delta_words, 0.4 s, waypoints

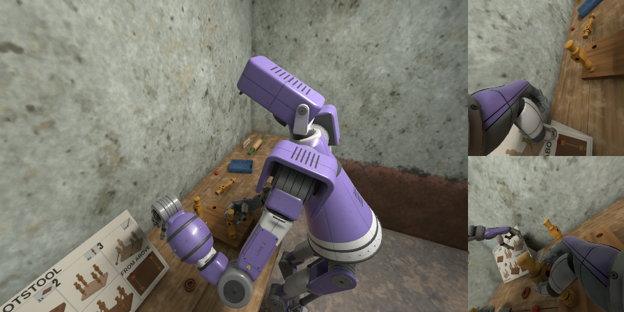R -39 696 648, -49 24 -84, -86 3 51, 32, tips 16 21 125, 24 67 126, 7 68 125, -10 43 56. L -298 630 548, -29 95 -11, 35 0 -94, 41, tips 15 -19 124, 23 -75 125, 7 -75 125, -10 -40 66. Base. Camera 1583, -2 50 87, 100 4 0

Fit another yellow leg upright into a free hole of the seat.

R right 6 up 3 away 10 tipaway 0 open 20t500493500i500513500m500512500r500498508 L up 1 open 1t500500500i500501500m500501500r500500500 B500500500
